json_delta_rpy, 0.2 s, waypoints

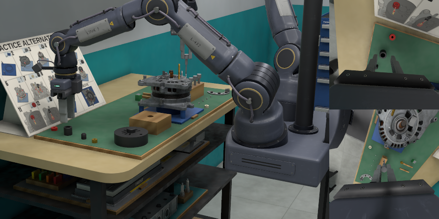R 424 -118 192, 0 0 -100, 87 50 0, 15. L 590 348 67, 0 0 -100, 20 -98 0, 38. Base. Camera -387 1596 547, 44 -85 -28, -89 -46 1

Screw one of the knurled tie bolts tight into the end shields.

{"right": {"position": {"x": -5.7, "y": 21.6, "z": 15.4}, "rotation": {"roll": 0.1, "pitch": 0.0, "yaw": 25.2}, "grip": 0.00}, "left": {"position": {"x": -0.2, "y": 0.2, "z": -0.5}, "rotation": {"roll": -0.1, "pitch": 0.3, "yaw": 0.2}}}
